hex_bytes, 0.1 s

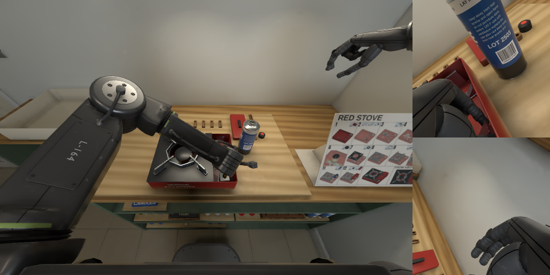R 357 157 390, -16 95 26, -51 -31 81, 20, tips 13 23 104, 20 56 106, 5 56 105, -8 34 56, -18 33 50. L 94 503 305, 13 99 -1, 0 -1 -100, 5, tips 14 -27 104, 14 -50 105, 6 -38 53, -8 -36 47, -18 -35 43. Base. Head 0 48. Camera 565, 0 74 67, 100 0 0

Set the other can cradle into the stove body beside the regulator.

800800800800800800C248008008008008008008008008008008008008008008007FA800802800800800FFF800800800800800800800800800800800800800800800800800800800800
